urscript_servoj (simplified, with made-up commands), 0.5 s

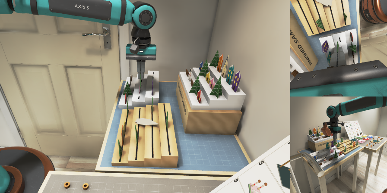R joints -37 9 91 0 80 -69, 605 413 144, 0 -1 -100, -96 -29 0, 1. Camera 837 -243 475, -26 81 -53, 95 32 2
servoj([-0.6526, 0.1489, 1.5966, -0.0068, 1.3954, -1.2099])
rq_move(252)

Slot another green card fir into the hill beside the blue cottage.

servoj([-0.8387, 0.2575, 1.4905, 0.0013, 1.3906, -1.0006])
rq_move(255)
